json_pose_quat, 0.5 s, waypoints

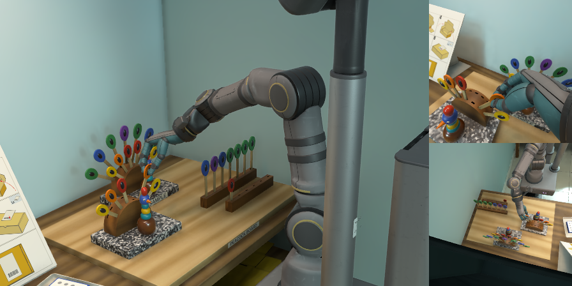R 504 -2 164, 4 53 -85, 100 -2 4, 3, tips 12 32 105, 18 48 105, 3 47 103. Base. Camera -407 950 717, 56 -75 -35, -81 -59 -2
{"arm": {"position": [0.504, -0.002, 0.164], "rotation": [0.179, -0.682, -0.678, -0.207], "gripper": 0.003, "thumb": [0.012, 0.032, 0.105], "index": [0.018, 0.048, 0.105], "middle": [0.003, 0.047, 0.103]}, "base": [0.000, 0.000, 0.000]}

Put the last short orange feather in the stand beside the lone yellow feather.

{"arm": {"position": [0.505, 0.001, 0.157], "gripper": 0.000, "thumb": [0.012, 0.041, 0.102], "index": [0.018, 0.044, 0.104], "middle": [0.003, 0.042, 0.101]}}
